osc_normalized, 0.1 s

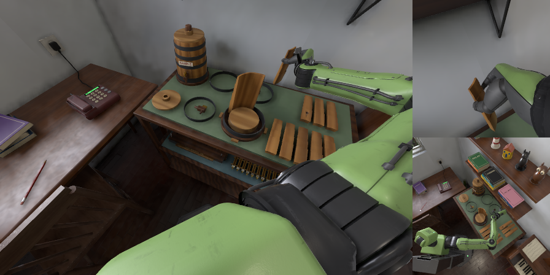R 553 -635 982, 88 -9 -47, 4 -97 25, 20, tips 16 23 124, 15 71 125, 6 45 63, -10 43 56. Base. Camera 114 -29 1325, 50 -22 -84, -41 -91 0

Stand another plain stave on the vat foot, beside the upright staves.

[0.043, 0.051, -0.002, 0.006, 0.029, 0.108, 0.89, 0.000, 0.000, 0.000, 0.000, 0.000, 0.000, 0.000, 0.000, 0.000, 0.000, 0.000, 0.000, 0.000, 0.000, 0.000]
